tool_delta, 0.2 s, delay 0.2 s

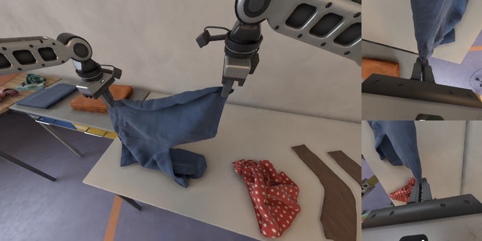R 134 208 322, 6 98 20, 24 -21 95, 4. L -282 312 399, 3 99 10, -25 11 -96, 5. Base. Head 0 46. Camera 1355, 0 72 70, 100 0 0

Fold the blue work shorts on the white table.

R500517505497501501496 L498484502503500500499 B500500500
